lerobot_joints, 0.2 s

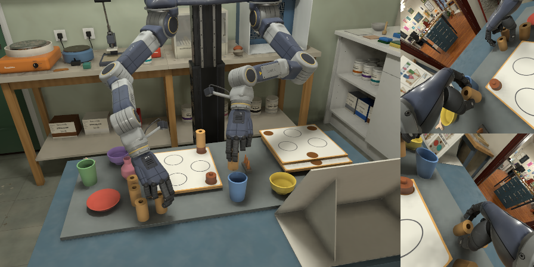R joints 41 63 -74 47 80 -50 -35, 658 -294 63, 0 0 -100, 87 50 0, 50, tips 15 14 124, 24 79 126, 6 79 125, -10 40 66, -21 39 60. L joints 7 63 -74 70 35 -66 42, 586 -58 128, -1 0 -100, -94 35 1, 26, tips 15 -26 124, 23 -67 126, 6 -67 125, -10 -42 56, -22 -42 51. Torso joints 644. Base. Camera 1366 -284 649, -86 14 -48, 18 98 -3
{"right_j1.pos": 41.4, "right_j2.pos": 62.9, "right_j3.pos": -74.2, "right_j4.pos": 46.9, "right_j5.pos": 80.2, "right_j6.pos": -49.7, "right_j7.pos": -34.8, "right_grip.pos": 52, "right_thumb_x.pos": 14.9, "right_thumb_y.pos": 14.3, "right_thumb_z.pos": 124.4, "right_index_x.pos": 24.0, "right_index_y.pos": 79.0, "right_index_z.pos": 125.6, "right_middle_x.pos": 6.0, "right_middle_y.pos": 79.2, "right_middle_z.pos": 125.4, "right_ring_x.pos": -9.8, "right_ring_y.pos": 39.8, "right_ring_z.pos": 65.9, "right_little_x.pos": -21.3, "right_little_y.pos": 38.9, "right_little_z.pos": 59.6, "left_j1.pos": 6.5, "left_j2.pos": 63.0, "left_j3.pos": -73.6, "left_j4.pos": 70.2, "left_j5.pos": 35.4, "left_j6.pos": -66.0, "left_j7.pos": 42.1, "left_grip.pos": 27, "left_thumb_x.pos": 15.0, "left_thumb_y.pos": -25.8, "left_thumb_z.pos": 124.1, "left_index_x.pos": 23.5, "left_index_y.pos": -66.8, "left_index_z.pos": 125.6, "left_middle_x.pos": 5.9, "left_middle_y.pos": -67.3, "left_middle_z.pos": 124.9, "left_ring_x.pos": -10.0, "left_ring_y.pos": -42.4, "left_ring_z.pos": 56.1, "left_little_x.pos": -21.9, "left_little_y.pos": -41.7, "left_little_z.pos": 51.1, "t1.pos": 643.8, "forward.pos": 0.0, "left.pos": 0.0, "turn_left.pos": 0.0}

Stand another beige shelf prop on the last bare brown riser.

{"right_j1.pos": 41.4, "right_j2.pos": 62.8, "right_j3.pos": -74.2, "right_j4.pos": 46.9, "right_j5.pos": 80.1, "right_j6.pos": -49.7, "right_j7.pos": -34.8, "right_grip.pos": 52, "right_thumb_x.pos": 15.0, "right_thumb_y.pos": 13.6, "right_thumb_z.pos": 124.5, "right_index_x.pos": 24.0, "right_index_y.pos": 78.9, "right_index_z.pos": 125.6, "right_middle_x.pos": 5.9, "right_middle_y.pos": 79.3, "right_middle_z.pos": 125.4, "right_ring_x.pos": -9.8, "right_ring_y.pos": 39.9, "right_ring_z.pos": 66.1, "right_little_x.pos": -20.8, "right_little_y.pos": 39.0, "right_little_z.pos": 59.0, "left_j1.pos": -0.9, "left_j2.pos": 64.2, "left_j3.pos": -72.8, "left_j4.pos": 65.3, "left_j5.pos": 34.0, "left_j6.pos": -65.9, "left_j7.pos": 45.7, "left_grip.pos": 12, "left_thumb_x.pos": 16.0, "left_thumb_y.pos": -36.9, "left_thumb_z.pos": 121.4, "left_index_x.pos": 22.6, "left_index_y.pos": -60.4, "left_index_z.pos": 124.3, "left_middle_x.pos": 6.1, "left_middle_y.pos": -63.6, "left_middle_z.pos": 123.2, "left_ring_x.pos": -10.4, "left_ring_y.pos": -41.9, "left_ring_z.pos": 56.6, "left_little_x.pos": -21.5, "left_little_y.pos": -41.7, "left_little_z.pos": 51.1, "t1.pos": 644.2, "forward.pos": 0.0, "left.pos": -0.1, "turn_left.pos": 0.0}
